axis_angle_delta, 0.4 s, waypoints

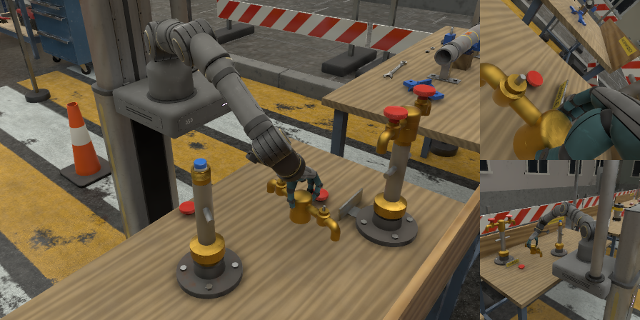R 575 -56 113, 0 0 -100, 19 98 0, 44, tips 13 11 105, 18 68 105, 3 67 105. Base. Camera 1018 -743 727, -58 62 -53, 74 67 -3

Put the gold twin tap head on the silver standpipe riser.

position: -3.0 -8.2 14.8; rotation: -0.02 0.01 -1.00 13.5; gripper: 2.9; thumb: 0.2 2.3 -0.5; index: -0.1 -1.5 -0.3; middle: 0.0 -1.0 -0.2
base: 0.0 0.0 0.0
